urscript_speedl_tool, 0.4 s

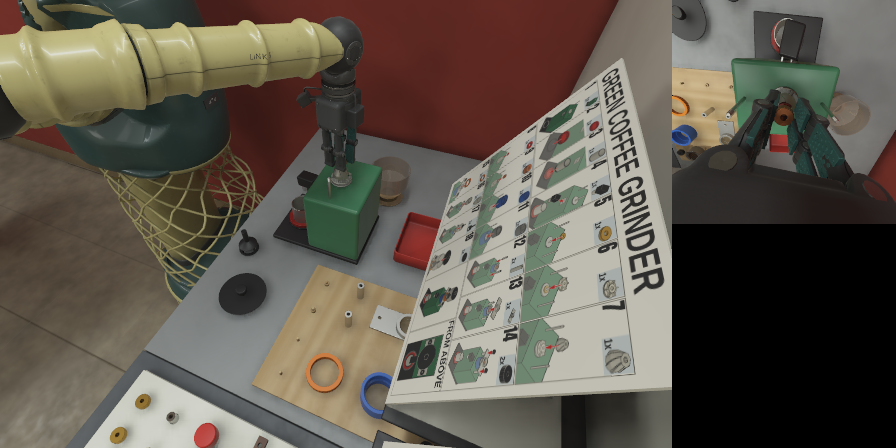R -1 474 617, 0 100 0, 58 0 82, 22. Camera 1491, -1 75 66, 100 2 0

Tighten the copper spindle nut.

speedl(in_tool([0.000, 0.001, 0.000, 0.00, 0.00, 1.91]), a=5)
rq_move(254)
